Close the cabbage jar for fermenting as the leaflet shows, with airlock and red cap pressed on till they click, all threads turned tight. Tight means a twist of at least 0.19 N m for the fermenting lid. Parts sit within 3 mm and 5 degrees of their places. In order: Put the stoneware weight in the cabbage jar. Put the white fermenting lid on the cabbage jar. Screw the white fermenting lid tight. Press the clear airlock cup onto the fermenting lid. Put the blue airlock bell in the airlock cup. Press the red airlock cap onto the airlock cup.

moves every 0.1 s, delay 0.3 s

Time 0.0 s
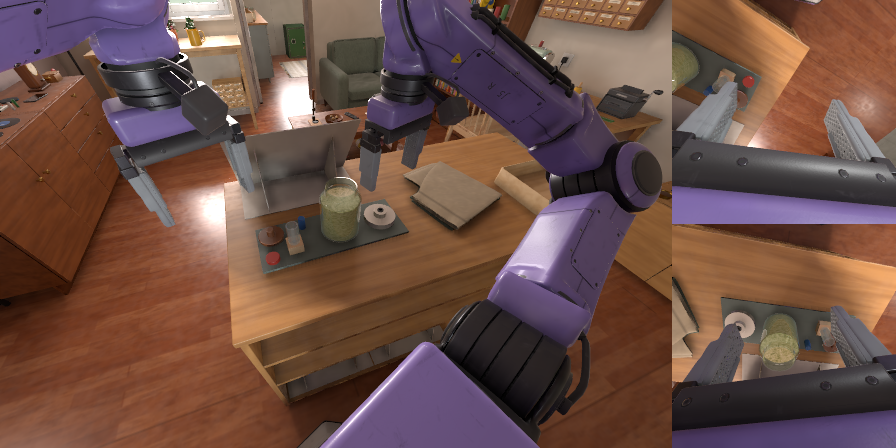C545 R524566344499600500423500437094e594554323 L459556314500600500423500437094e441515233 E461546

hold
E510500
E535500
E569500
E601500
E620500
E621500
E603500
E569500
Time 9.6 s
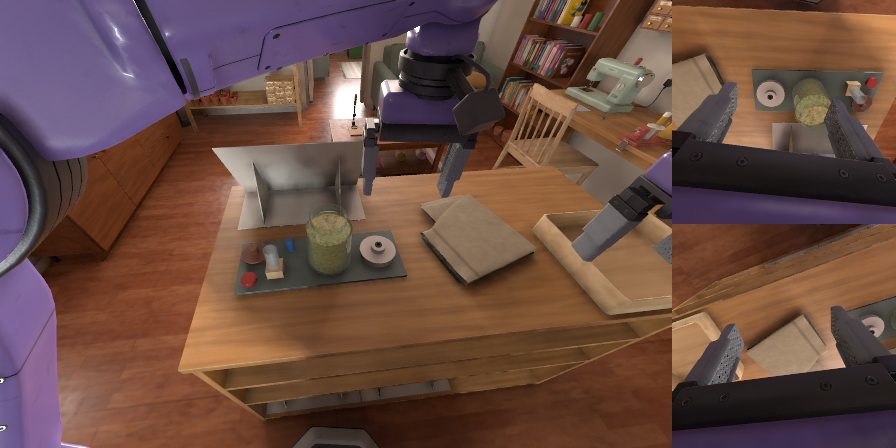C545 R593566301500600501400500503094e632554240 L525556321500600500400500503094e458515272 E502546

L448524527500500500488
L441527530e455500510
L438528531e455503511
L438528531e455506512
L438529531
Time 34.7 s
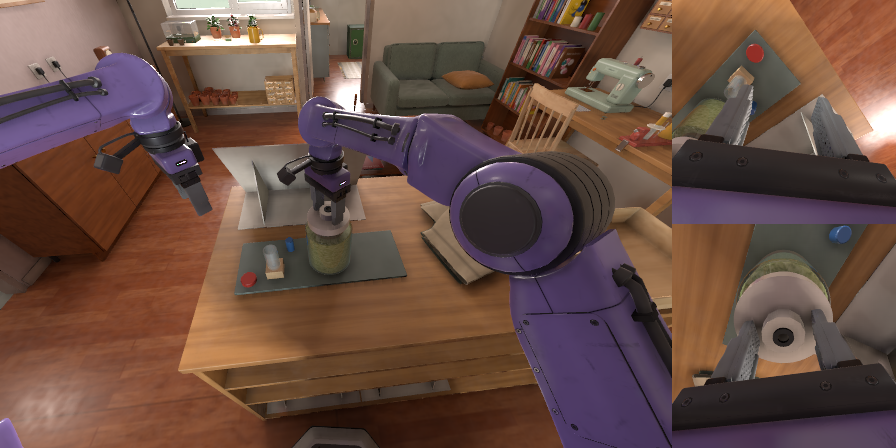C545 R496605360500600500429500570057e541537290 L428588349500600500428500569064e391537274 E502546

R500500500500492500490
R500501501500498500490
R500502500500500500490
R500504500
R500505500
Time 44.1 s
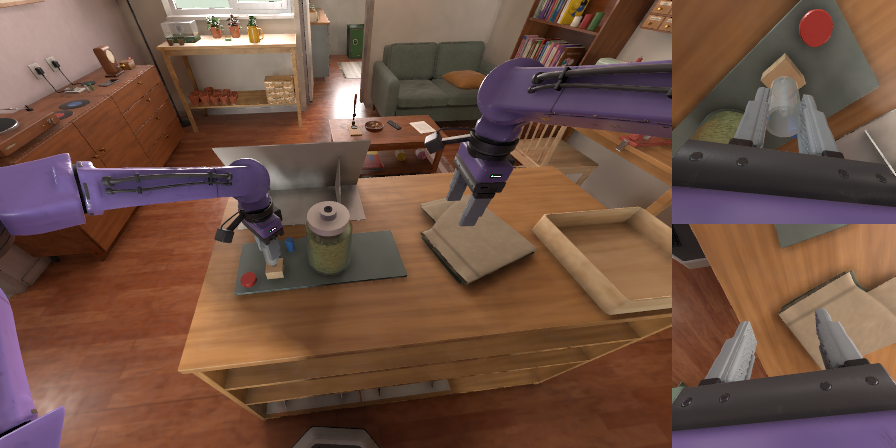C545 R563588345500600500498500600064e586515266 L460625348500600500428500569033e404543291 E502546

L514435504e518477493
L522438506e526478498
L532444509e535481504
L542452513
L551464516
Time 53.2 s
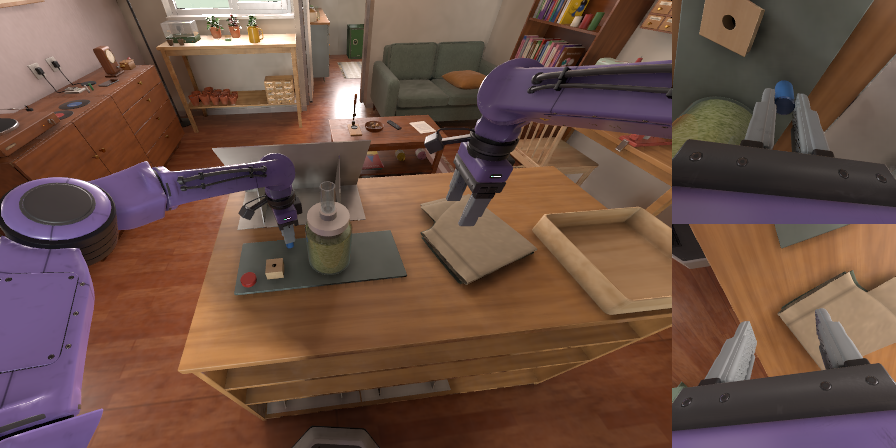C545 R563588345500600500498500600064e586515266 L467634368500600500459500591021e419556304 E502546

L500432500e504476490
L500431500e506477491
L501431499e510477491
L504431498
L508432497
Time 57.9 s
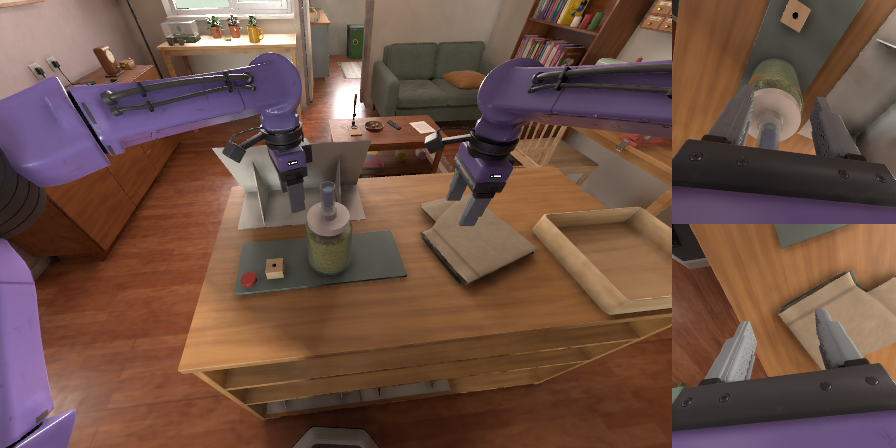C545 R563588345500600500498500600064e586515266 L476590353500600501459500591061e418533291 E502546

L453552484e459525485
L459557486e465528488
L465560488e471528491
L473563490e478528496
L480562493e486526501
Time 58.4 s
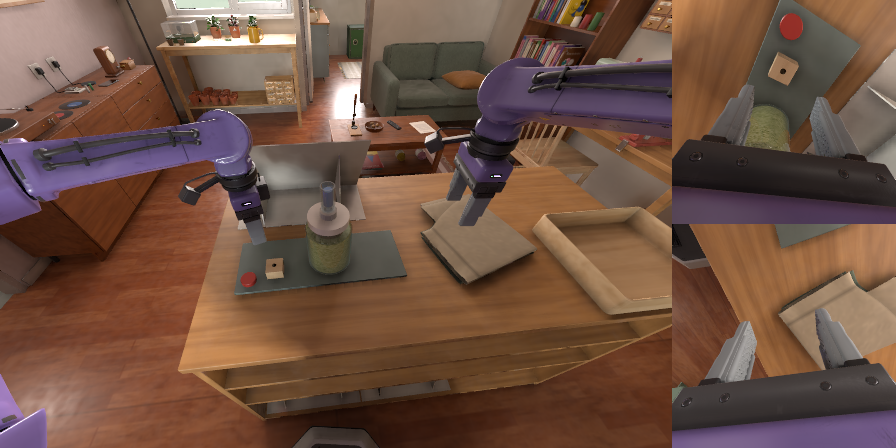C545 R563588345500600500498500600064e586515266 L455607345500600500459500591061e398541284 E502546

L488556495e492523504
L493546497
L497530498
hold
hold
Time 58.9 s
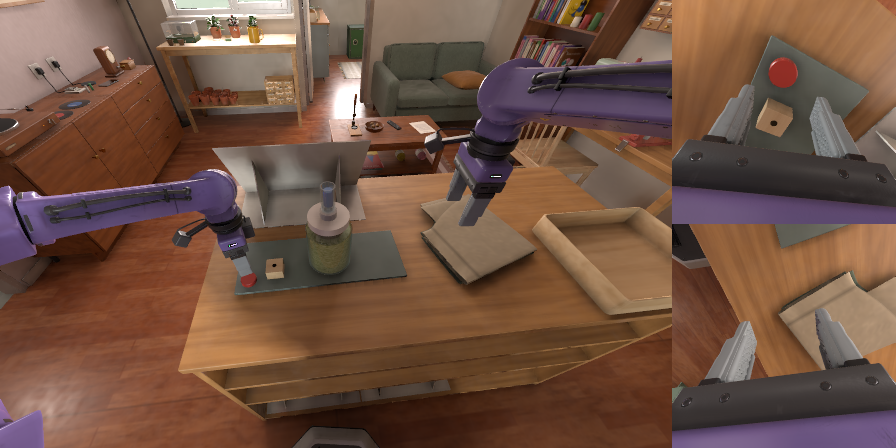C545 R563588345500600500498500600064e586515266 L444631342500600500459500591061e390551283 E502546

hold
hold
hold
L500512499
L500523498
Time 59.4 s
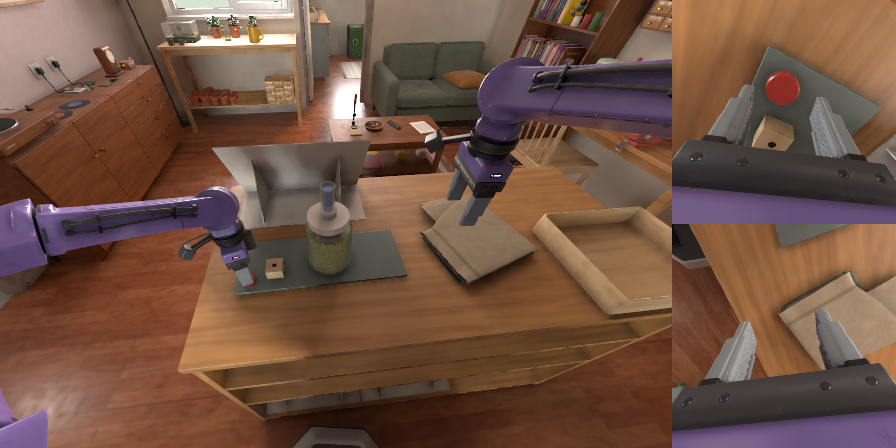C545 R563588345500600500498500600064e586515266 L443638341500600500459500591061e389554284 E502546

L500528498
L500523499
L500513500
hold
hold
L500500500500500500460
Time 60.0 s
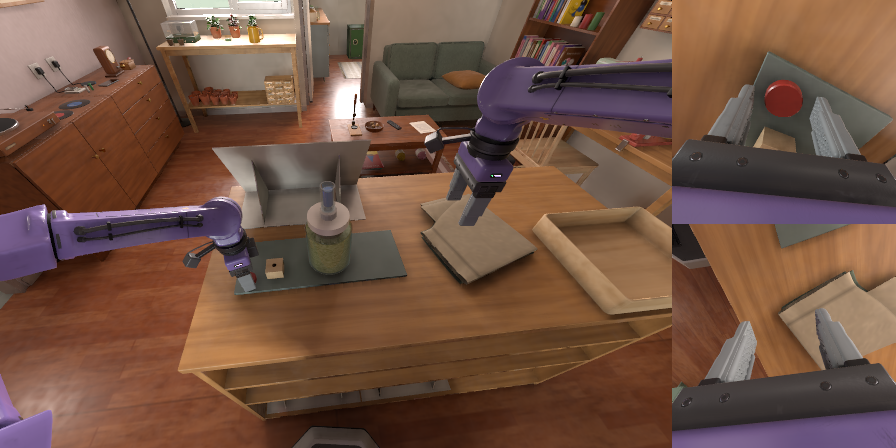C545 R563588345500600500498500600064e586515266 L443645341500600500459500591061e390556286 E502546

L500500500500500500460
L500500500500500500460
L500500500500500500490
L500500500500500500490
L500500500500500500490
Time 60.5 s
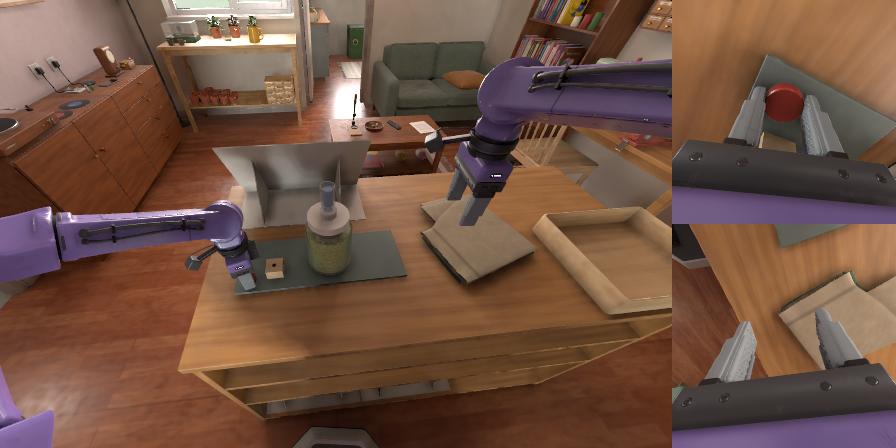C545 R563588345500600500498500600064e586515266 L443647341500600500459500591039e390557286 E502546

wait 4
L500491500
L500481500
L500465500e494490490
L500452499
L500439499
L500431499
L500426500e500475485
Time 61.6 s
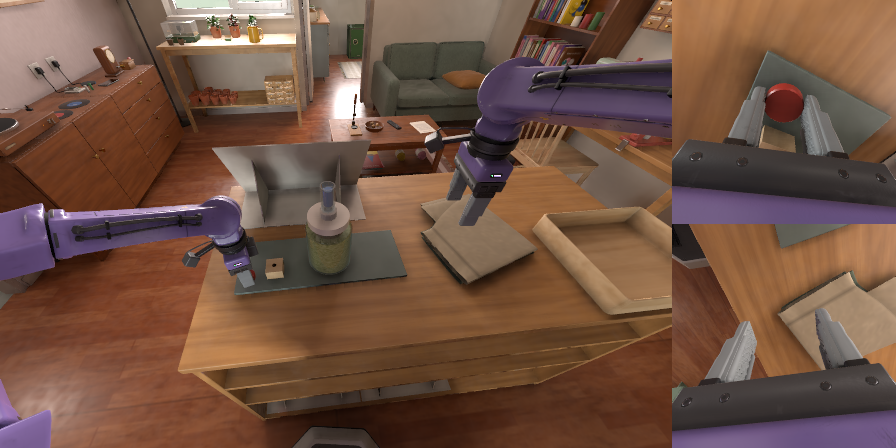C545 R563588345500600500498500600064e586515266 L443642341500600500459500591039e390555284 E502546

L501423500e503475486
L503422501e507474489
L507423502e513471492
L515425504e521468497
L525428508e530467503
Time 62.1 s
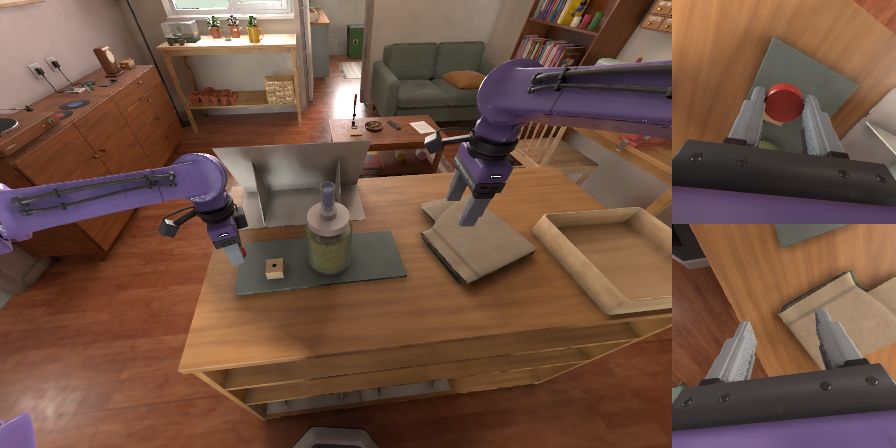C545 R563588345500600500498500600064e586515266 L443617341500600501459500591039e388547278 E502546

L538437512e540468511
L550447517e549471518
L560461520e556477524
L567473523e561484527
L571485524e564492528
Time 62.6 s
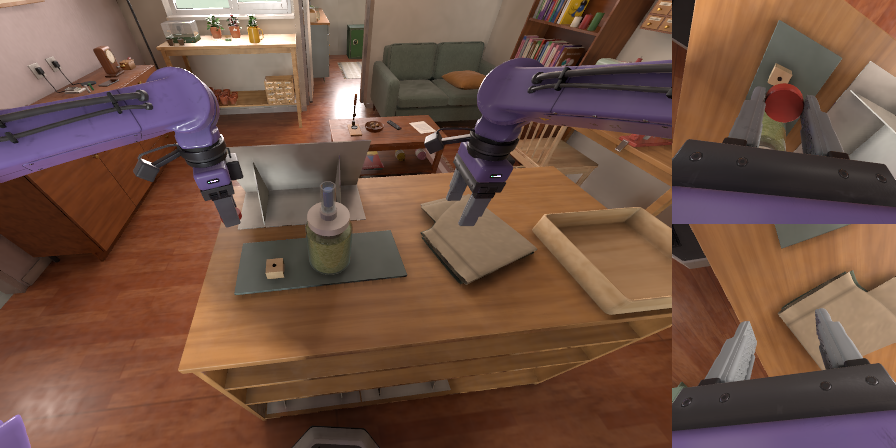C545 R563588345501600500498500600064e586515266 L449588343500600500459500591039e397535278 E502546

L572494525e566500528
L570500524e566506526
L566503523e564511523
L556505519e555514518
L544506515
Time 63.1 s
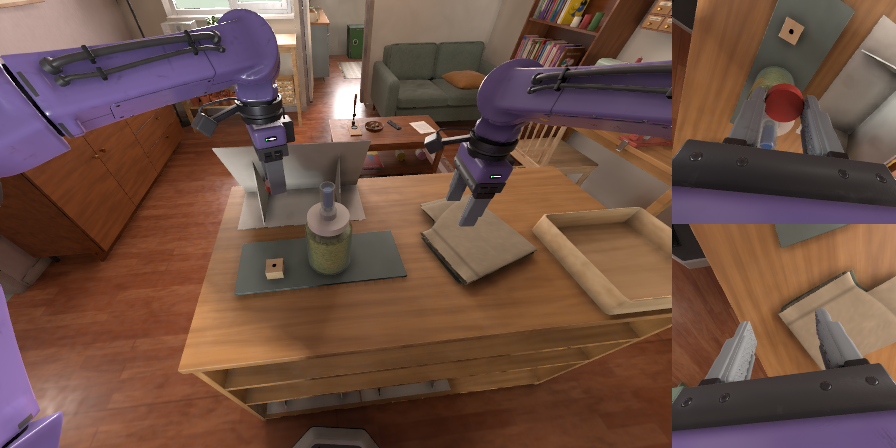C545 R563588345500600500498500600064e586515266 L474576352499600499459501591039e421528288 E502546

L528505509
hold
hold
hold
hold
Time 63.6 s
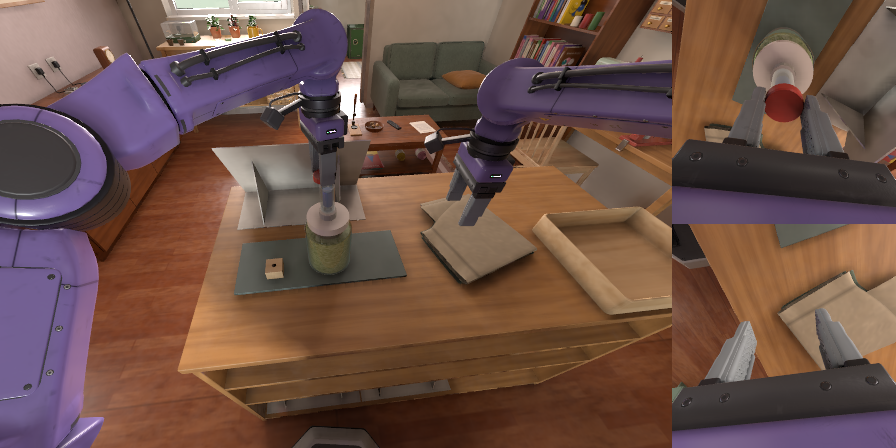C545 R563588345500600500498500600064e585515266 L495578359500600499459500591039e441533295 E502546

hold
L500504501
L500508501
L500512500
L500514500
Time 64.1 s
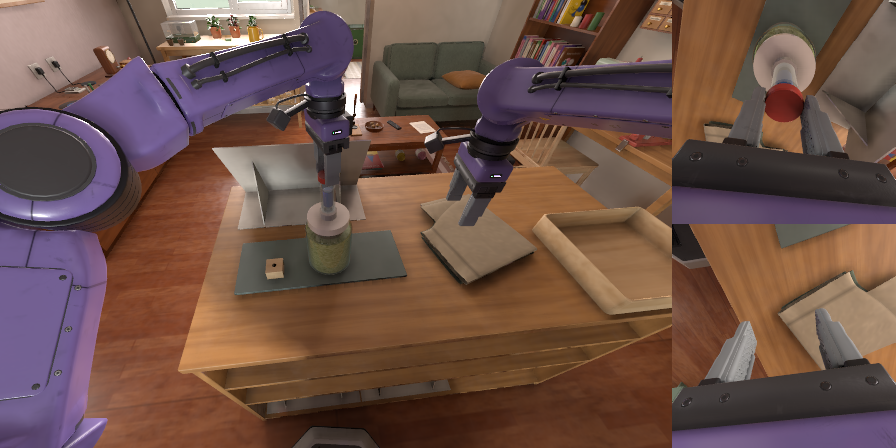C545 R563588345500600500498500600064e586515266 L496578360500600500459500591039e443533296 E502546

L500512500
L500510500
hold
L500504500
hold
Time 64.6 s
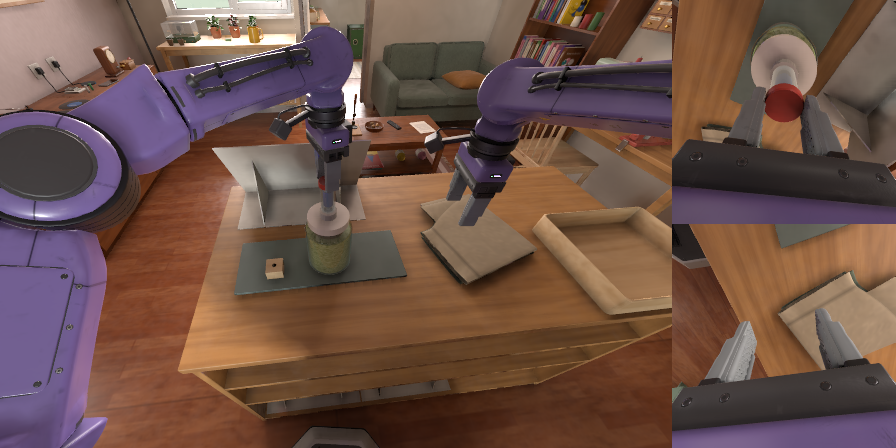C545 R563588345500600500498500600064e586515266 L496582360500600500459500591039e442534296 E502546

hold
hold
hold
L500503500
L500506500
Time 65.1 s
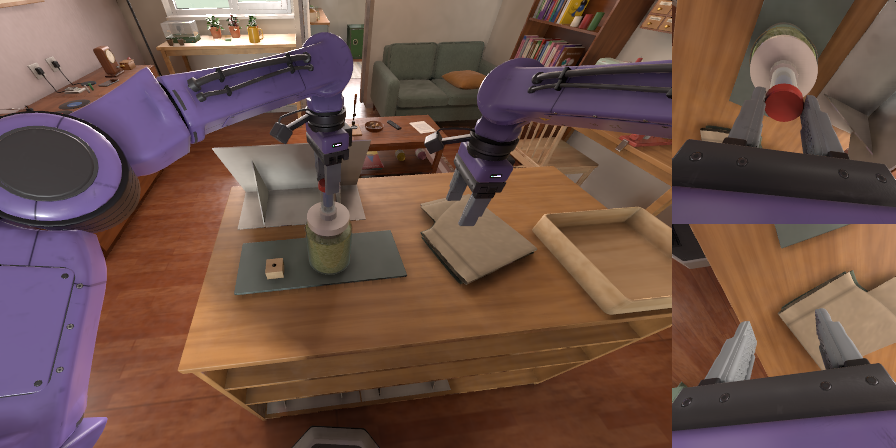C545 R563588345500600500498500600064e586515266 L496584360500600500459500591039e442534296 E502546

L500508500
L500509500
hold
hold
hold
L500504501
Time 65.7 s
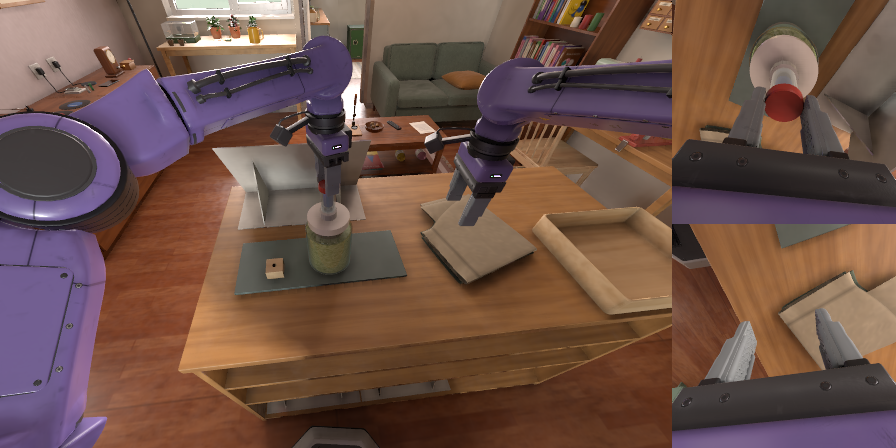C545 R563588345500600500498500600064e586515266 L496585360500600500459500591039e441534297 E502546

L500502501
L500500501
L500499500
hold
hold
hold
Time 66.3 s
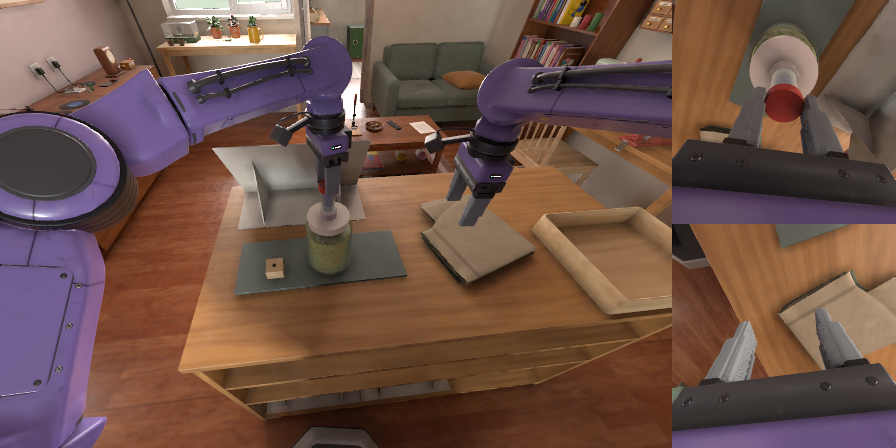C545 R563588345500600500498500600064e586515266 L496585360500600500459500591039e441534297 E502546

L500499500500500500520
hold
hold
hold
L500498500
L500488500
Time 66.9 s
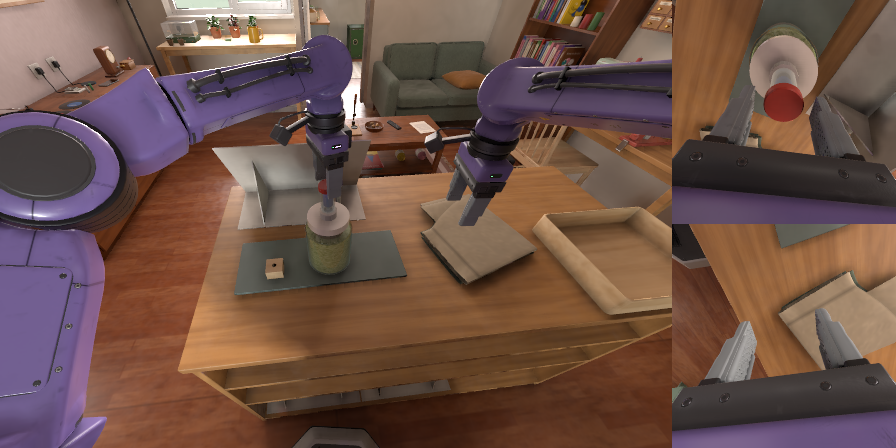C545 R563588345500600500498500600064e586515266 L496584360500600500459500591059e441534296 E502546

L498476500
L488464498
L474460496500500500520
L454470493e464487488
L438484491e447489486
L428496490e437494484
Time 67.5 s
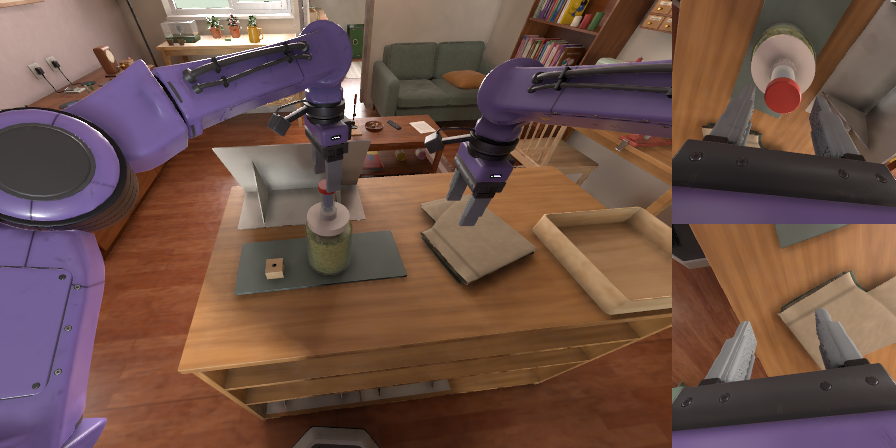C545 R563588345500600500498500600064e585515266 L496579360500600500459500591059e442533295 E502546

L424501489e436497481
L425503489e440501479
L429503489e445505479
L438503490
L450503492
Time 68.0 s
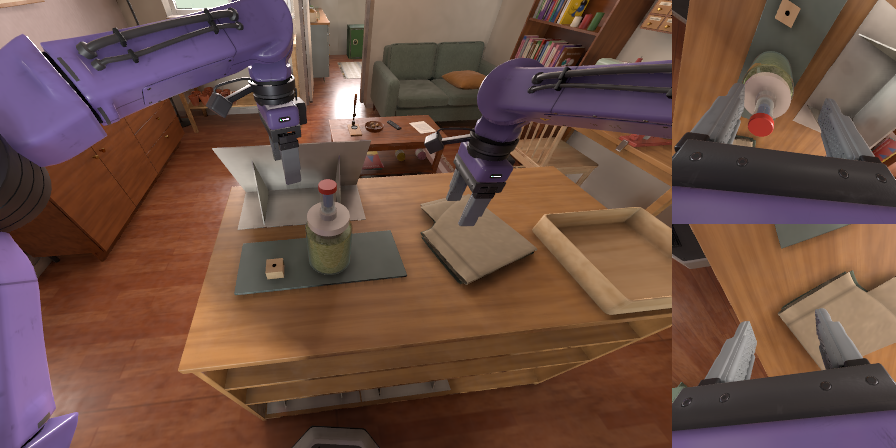C545 R563588345500600500498500600064e586515266 L474572356500600500459500591079e424529289 E502546

L467502495
hold
L494500499
hold
hold
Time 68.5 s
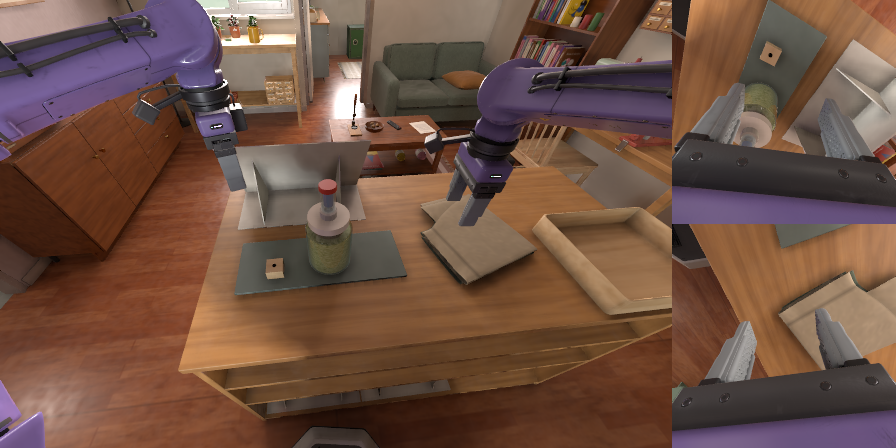C545 R564588345500600500498500600064e586515266 L450573353501600500459500591079e407531282 E502546

hold
hold
hold
hold
hold
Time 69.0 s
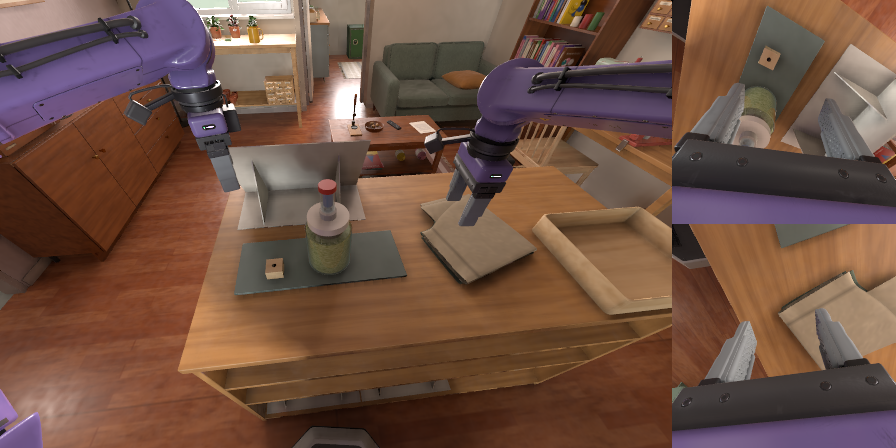C545 R563588345500600500498500600064e586515266 L449573353500600500459500591079e405531282 E502546

hold
hold
hold
hold
hold
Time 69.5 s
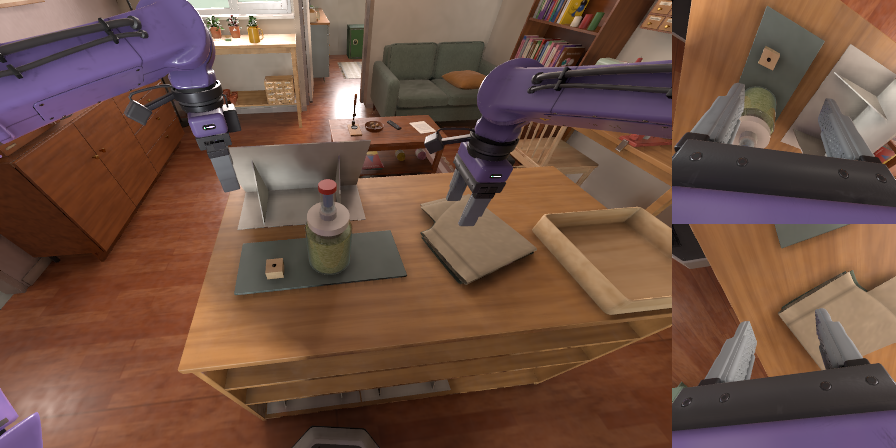C545 R563588345500600500498500600064e586515266 L449573353500600500459500591079e405531282 E502546

hold
hold
hold
hold
hold
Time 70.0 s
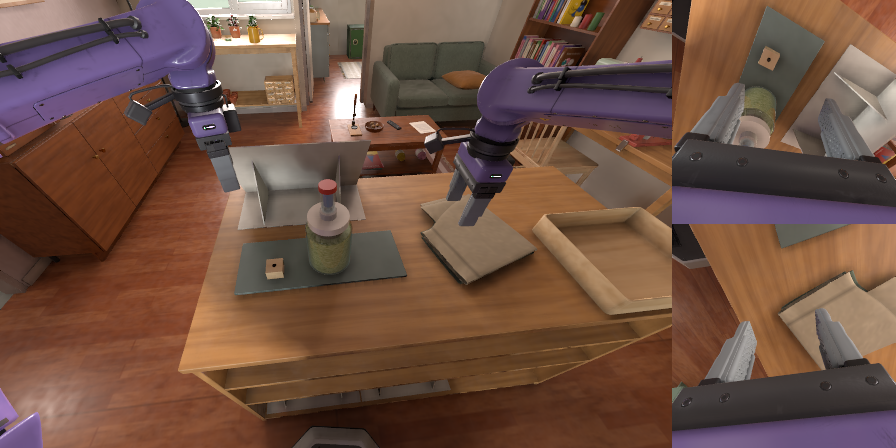C545 R563588345500600500498500600064e586515266 L449573353500600500459500591079e405531282 E502546

done
